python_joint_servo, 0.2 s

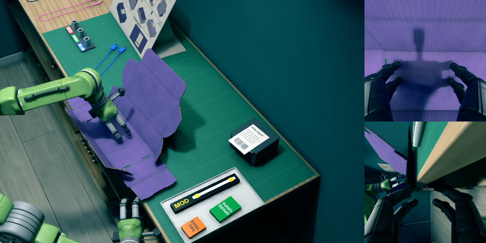R joints 43 -7 46 30 113 -121 99, 479 -249 780, 47 85 -24, 2 -28 -96, 32, tips 18 -24 147, 18 24 146, -18 23 146, -18 -24 146. L joints -20 -12 71 41 25 -102 144, 565 56 823, 31 2 -95, 5 -100 0, 101, tips 18 58 147, 18 -58 147, -18 -59 147, -18 58 146. Torso joints 672. Base. Camera 205 -1008 2033, 35 58 -73, 86 -51 0
right.servo_j([0.752, -0.119, 0.799, 0.524, 1.974, -2.105, 1.723])
right.gripper.move(0.032)
right.move_thumb(0.018, -0.024, 0.147)
right.move_index(0.018, 0.024, 0.146)
right.move_middle(-0.018, 0.023, 0.146)
right.move_ring(-0.018, -0.024, 0.146)
left.servo_j([-0.340, -0.205, 1.246, 0.718, 0.433, -1.775, 2.511])
left.gripper.move(0.101)
left.move_thumb(0.018, 0.058, 0.147)
left.move_index(0.018, -0.058, 0.147)
left.move_middle(-0.018, -0.059, 0.147)
left.move_ring(-0.018, 0.058, 0.146)
torso.move(0.672)
base.move(0.000, 0.000, 0.000)

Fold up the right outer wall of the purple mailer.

right.servo_j([0.708, -0.188, 0.961, 0.604, 1.912, -2.198, 1.868])
right.move_thumb(0.018, -0.024, 0.146)
right.move_middle(-0.018, 0.024, 0.146)
left.servo_j([-0.338, -0.211, 1.213, 0.723, 0.417, -1.728, 2.481])
left.move_middle(-0.018, -0.049, 0.149)
left.move_ring(-0.018, 0.055, 0.147)
